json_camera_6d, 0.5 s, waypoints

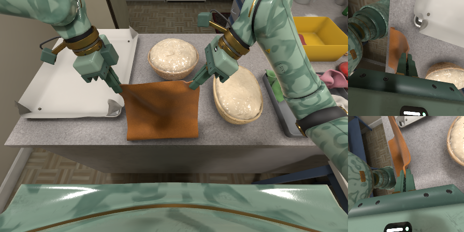R 57 -91 419, -55 50 67, 5 -78 62, 3. L -160 -81 418, 21 56 80, -4 -81 58, 3. Base. Head 0 60. Camera 499, 0 -50 -87
{"right": {"position": [0.057, -0.091, 0.419], "rotation": [-0.831, -0.378, -0.408, 0.049, -0.780, 0.624], "gripper": 0.003}, "left": {"position": [-0.160, -0.081, 0.418], "rotation": [-0.978, 0.153, 0.145, -0.041, -0.814, 0.579], "gripper": 0.003}, "base": [0.000, 0.000, 0.000], "head": [0.002, 1.049]}

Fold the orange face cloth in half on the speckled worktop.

{"right": {"position": [0.055, -0.109, 0.476], "rotation": [-0.850, -0.391, -0.353, 0.090, -0.768, 0.634], "gripper": 0.000}, "left": {"position": [-0.162, -0.100, 0.474], "rotation": [-0.977, 0.154, 0.146, -0.042, -0.816, 0.577], "gripper": 0.000}, "base": [0.000, 0.000, 0.000], "head": [0.001, 1.048]}
